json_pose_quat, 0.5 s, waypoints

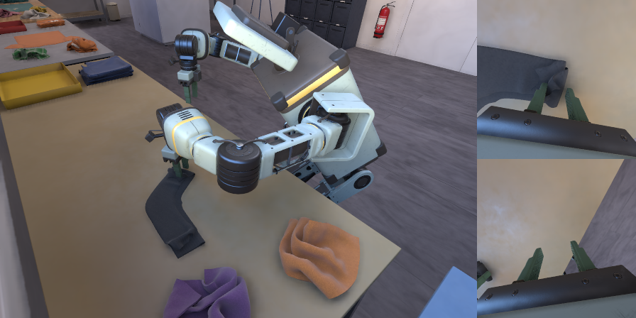R 469 -200 134, 1 0 -100, -45 -89 -1, 54. L 526 133 24, -3 -4 -100, -49 -87 5, 36. Base. Camera 461 872 626, -14 -78 -61, -98 17 0
{"right": {"position": [0.469, -0.200, 0.134], "rotation": [0.002, -0.972, 0.234, -0.006], "gripper": 0.054}, "left": {"position": [0.526, 0.133, 0.024], "rotation": [0.022, 0.967, -0.253, -0.008], "gripper": 0.036}, "base": [0.000, 0.000, 0.000]}

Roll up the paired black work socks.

{"left": {"position": [0.524, 0.131, 0.018], "rotation": [-0.133, 0.958, -0.251, 0.033]}}
